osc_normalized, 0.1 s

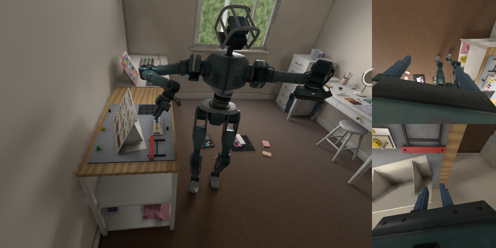R 390 -394 284, 24 -43 -87, 87 49 0, 28. L 478 327 478, 0 0 -100, 0 -100 0, 110. Base. Camera 1286 -138 906, -81 -7 -59, -13 99 7

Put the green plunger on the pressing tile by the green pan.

[0.000, 0.000, 0.000, 0.000, 0.000, 0.000, 0.50, 0.000, 0.000, 0.000, 0.000, 0.000, 0.000, -1.00, 0.163, 0.039, -0.001]
